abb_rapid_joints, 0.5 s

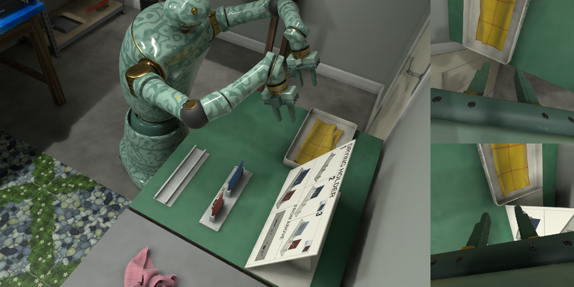R joints 123 24 -77 87 117 -118 10, 666 -103 183, 43 1 -90, 90 1 43, 42. L joints 135 28 -95 90 -124 103 121, 663 129 183, 44 1 -90, -90 -3 -44, 43. Torso joints 116. Base. Camera 842 -1026 1042, -29 60 -75, 87 49 6
T_ROB_R: MoveAbsJ [123.0,24.0,-77.2,87.3,116.7,-117.7,9.9], vmax, fine, tool0;
T_ROB_R: g_MoveTo 42.2;
T_ROB_L: MoveAbsJ [135.4,28.4,-94.7,89.9,-124.1,102.5,121.3], vmax, fine, tool0;
T_ROB_L: g_MoveTo 42.9;
Set_torso [116.1];
Set_base [0.0,0.0,0.0];

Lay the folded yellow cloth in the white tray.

T_ROB_R: MoveAbsJ [123.0,24.0,-77.2,87.4,116.8,-117.7,10.0], vmax, fine, tool0;
T_ROB_L: MoveAbsJ [135.4,28.5,-94.7,90.0,-124.1,102.6,121.3], vmax, fine, tool0;
Set_base [26.5,0.0,0.0];
